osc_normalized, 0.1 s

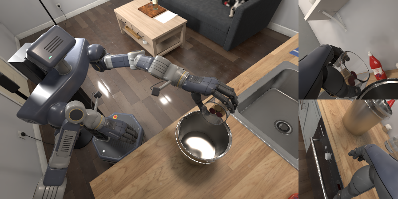R 363 -228 100, 0 0 -100, 100 0 0, 96, tips 15 -12 123, 21 106 124, 4 106 125, -13 107 122, -28 104 102. L 723 -173 289, 60 -39 -70, -70 16 -70, 69, tips 16 -7 125, 20 -90 126, 4 -91 125, -13 -90 121, -28 -91 108. Camera 609 -433 728, -21 52 -83, 97 19 -13

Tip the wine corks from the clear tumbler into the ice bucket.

[0.000, 0.000, 0.000, 0.000, 0.000, 0.000, -1.00, 0.000, 0.000, 0.000, 0.000, 0.000, 0.000, 0.000, 0.000, 0.000, 0.000, 0.000, 0.000, 0.000, 0.000, 0.000, -0.002, -0.007, -0.007, 0.105, -0.050, -0.013, -0.12, 0.000, 0.000, 0.000, 0.000, 0.000, 0.000, 0.000, 0.000, 0.000, 0.000, 0.000, 0.000, 0.000, 0.000, 0.000]
